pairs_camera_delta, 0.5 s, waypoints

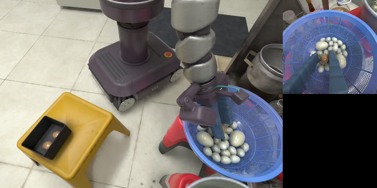R 245 123 513, 42 78 46, -66 61 -43, 45. Camera 901, 0 -55 -83

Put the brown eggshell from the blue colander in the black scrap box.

position x=+1 y=+0 z=+2 rotation rx=+0.0 ry=+0.0 rz=+0.1 grip=-11
